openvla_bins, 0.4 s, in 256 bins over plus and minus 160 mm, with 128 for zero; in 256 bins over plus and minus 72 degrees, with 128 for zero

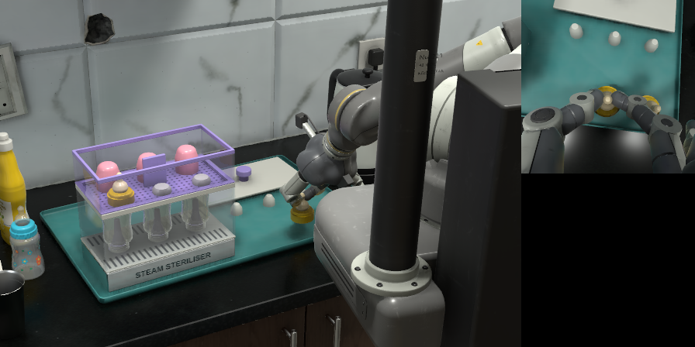R 84 42 1690, -30 51 81, 81 -31 49, 7, tips 0 -17 176, 30 116 164, 0 13 178, -30 115 164. Base. Camera 874, 1 -90 -44

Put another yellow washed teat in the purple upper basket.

115 67 91 127 132 128 0 128 128 128 128 127 128 128 128 128 128 127 129 128 128 128
